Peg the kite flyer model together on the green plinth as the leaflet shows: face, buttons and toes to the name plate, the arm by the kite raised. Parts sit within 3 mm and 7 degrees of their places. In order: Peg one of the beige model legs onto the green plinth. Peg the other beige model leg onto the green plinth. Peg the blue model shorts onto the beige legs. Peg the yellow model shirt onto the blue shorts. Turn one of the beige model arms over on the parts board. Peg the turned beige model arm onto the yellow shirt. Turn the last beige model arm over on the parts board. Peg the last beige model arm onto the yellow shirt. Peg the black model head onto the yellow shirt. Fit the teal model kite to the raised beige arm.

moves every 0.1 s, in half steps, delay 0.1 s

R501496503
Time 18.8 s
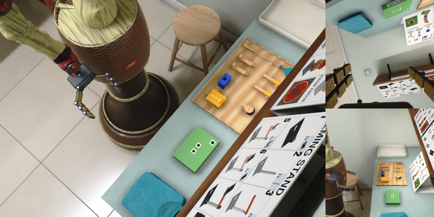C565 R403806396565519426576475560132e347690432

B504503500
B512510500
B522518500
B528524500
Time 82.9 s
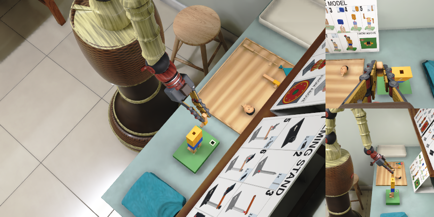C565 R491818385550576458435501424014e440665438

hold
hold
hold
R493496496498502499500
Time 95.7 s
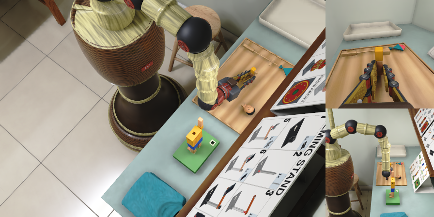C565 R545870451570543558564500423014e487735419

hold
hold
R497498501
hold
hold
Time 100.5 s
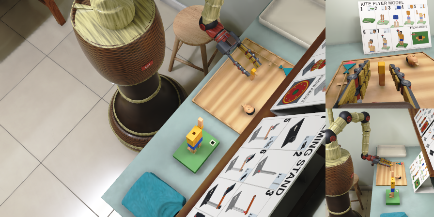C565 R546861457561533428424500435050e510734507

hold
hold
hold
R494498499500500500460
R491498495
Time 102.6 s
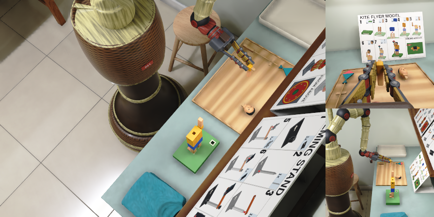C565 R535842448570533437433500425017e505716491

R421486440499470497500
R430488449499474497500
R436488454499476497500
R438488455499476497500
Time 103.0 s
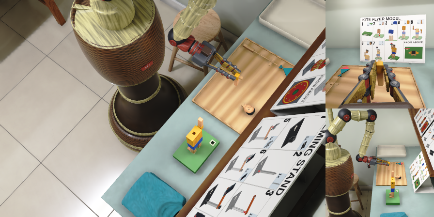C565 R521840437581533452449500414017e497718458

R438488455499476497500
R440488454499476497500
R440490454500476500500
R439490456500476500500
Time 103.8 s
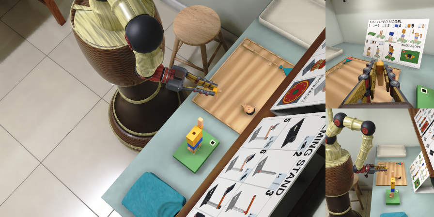C565 R497836419593532481479501402017e444714404

R417486438500468500500
R407486431500464500500
R401486425500462500500
R397486421499460502500
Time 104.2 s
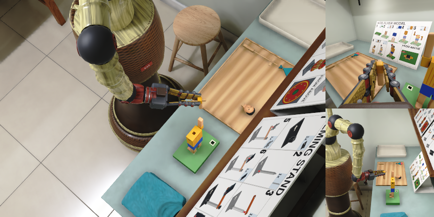C565 R480833405595530504504502400017e414707396

R397486421499460502500
R409486414501456503500
R425486404501452503500
R455490390499448502500
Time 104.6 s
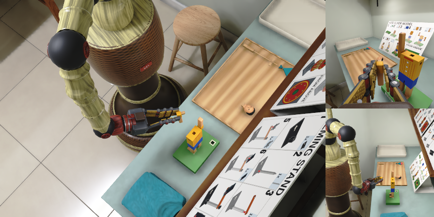C565 R461830386589530533534502406017e401707392

R486494381500448500500
R513496381500450500500
R528498387500452500500
R537504413500460500500
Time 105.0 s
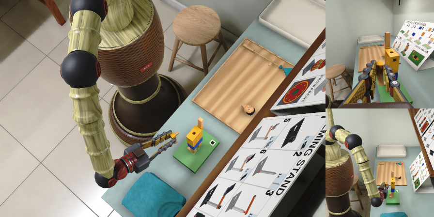C565 R461829361571530563566502425017e410724383

R541512449501470498500
R535514484499484497500
R525512508
R512506515
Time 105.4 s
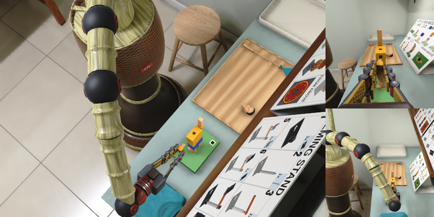C565 R468832355561530573577502436017e418737380

hold
hold
R502500501
hold
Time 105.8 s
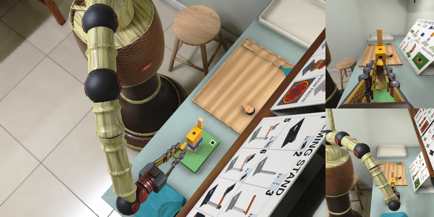C565 R469833356561530573576501435017e418738381

hold
R502496505
R504496506
R504496506
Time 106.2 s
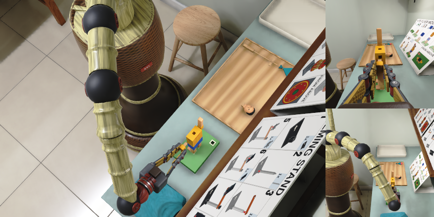C565 R469833356561530573576501435017e418737381

hold
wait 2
R502494505
R504492506
R507490508
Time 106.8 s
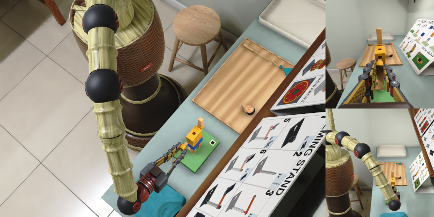C565 R469832356561530573576501435017e419737381

R509490509497500501500
R508492511
R508492511
R506496510
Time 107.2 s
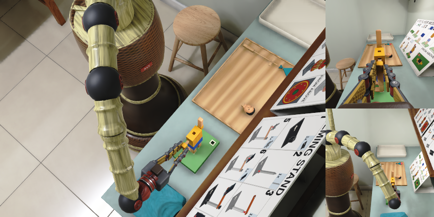C565 R471831358561531573576501435017e420734381

R506498510
R507498513
R507496513
R507496513
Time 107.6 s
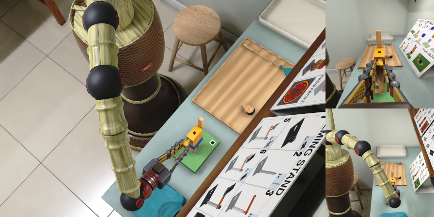C565 R472832359561531573576501435017e421733382

R508496511
R508496511
R504498509
R503498508
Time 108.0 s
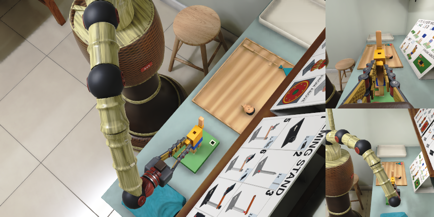C565 R474832361561531573576501435017e421732382

R502498505
hold
hold
R501496503500500500511
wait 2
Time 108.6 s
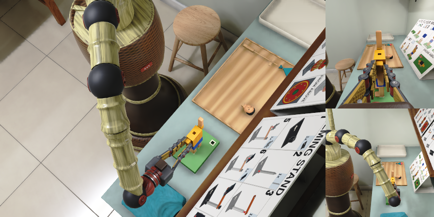C565 R474832361561531573576501435017e422732382

hold
hold
hold
hold
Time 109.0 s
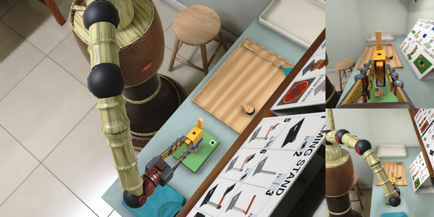C565 R474832361561531573576501435028e422732382

R496494498
R488492492
R479486485500504500500
R471482483499508502500
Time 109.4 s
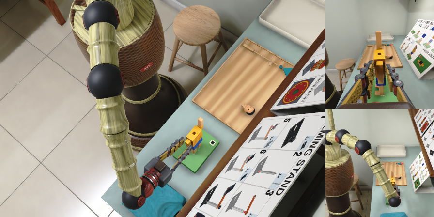C565 R472831359562531572576501435028e420732382

R467478499495520504500
R470480528494532508500
R471478548493544510500
R469478556494550512500
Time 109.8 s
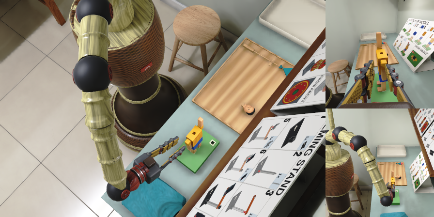C565 R466827362574536556560502420028e411716386

R466478554494550512500
R466480554493550514520
R472480560495550518500
R482480571501548521500
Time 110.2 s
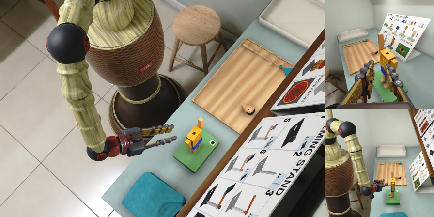C565 R459824374586546524525503403028e402694398

R500484588509540527500
R519488599519532534500
R537492604527524539500
R549496603532520539500
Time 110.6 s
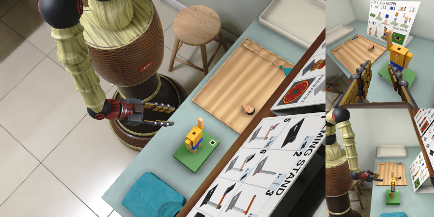C565 R461822393577563509498516401049e408676413

R563506593535518538500
R579516578536516536500
R594528557532514534500
R607538536529514531500
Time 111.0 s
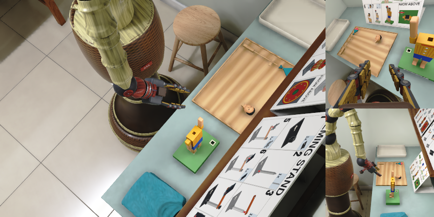C565 R477826410559579517478536409048e428669421

R612544519527514527500
R613548503524512523500
R613550494522510523500
R611550489520510522500
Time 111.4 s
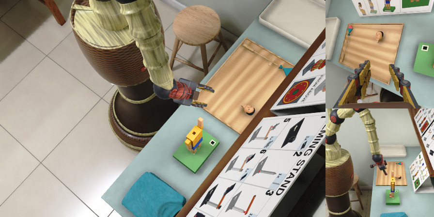C565 R501836411544585528462546420048e452677420

R610550486520510519500
R609550488518510518500
R605552488518510518500
R596552488516510517500
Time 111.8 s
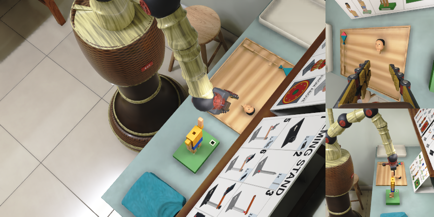C565 R524848409533587537450549429048e471692418

R574554491512508513500
R548558498508506506500
R522552500504504502500
R505538503
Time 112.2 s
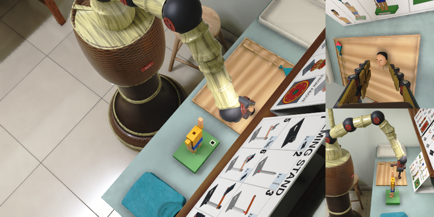C565 R537860409528587542443550435048e480707416

R498518499
R496506500
hold
hold
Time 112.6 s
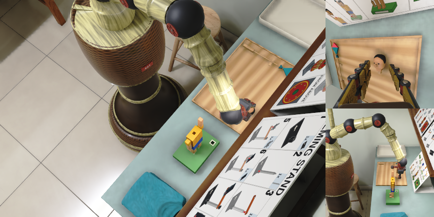C565 R537863409529586541443550435048e481710416

hold
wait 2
R495496497
hold
hold
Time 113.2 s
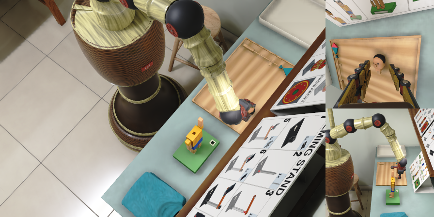C565 R537863408529586541443550435048e481710415

hold
R502502505
R506510510
R511524514500498500500
R514530516
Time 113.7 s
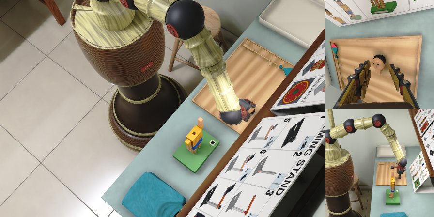C565 R538865409528586541443550435048e483712416

R512526515
R505516512501500498483
R502506505
hold
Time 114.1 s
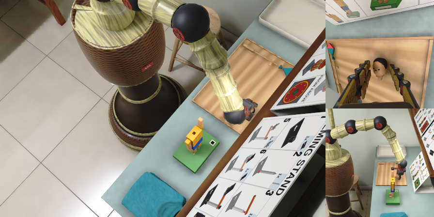C565 R540871412528586542444550435048e485717416

R497498501
hold
hold
hold
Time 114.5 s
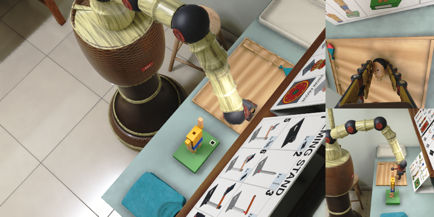C565 R540871412529586542444551435039e485717416

R497486501
R497472501
R499448502500500500490
R497426501
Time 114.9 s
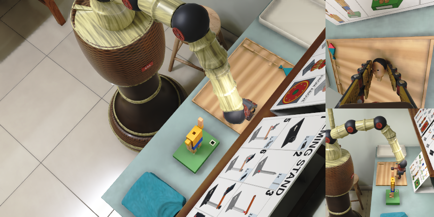C565 R540868412529586542444550435038e484712417

R497400501
R493386501498500499500
R479380501496500495500
R458386503492500489500
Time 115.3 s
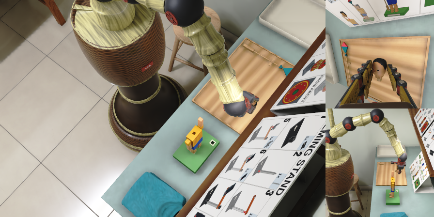C565 R540847412530587540444550434038e478694423

R431402503486498479500
R409418503478498473500
R395430503475500469500
R393434504475500469500
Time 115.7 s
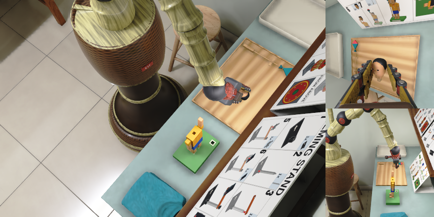C565 R525828412544585529452549428038e460673429

R393438504473498469500
R394440500472498468500
R396442492470498467500
R401444483469498464500
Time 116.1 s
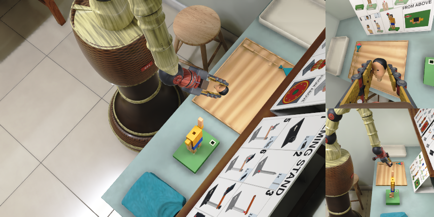C565 R503815412563577512463544418038e438662434

R411450468467498463500
R423458457466500460500
R440466442466500460500
R451474433466500460500
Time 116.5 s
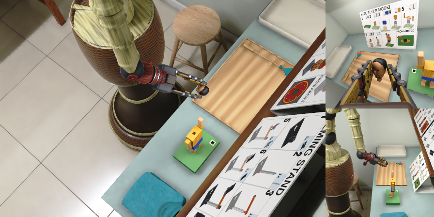C565 R485806405582557496473532409038e421665429

R464482421464498460500
R471490416464500460500
R477492412464500460500
R481496414466500460500
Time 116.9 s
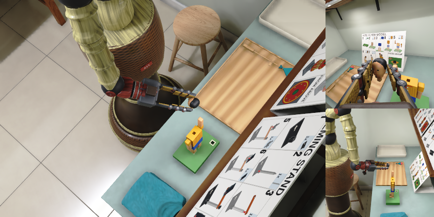C565 R478803388594530485480515403038e410681414

R487512428472500466500
R493528447478500473500
R503546472486500484500
R509554491495502493500
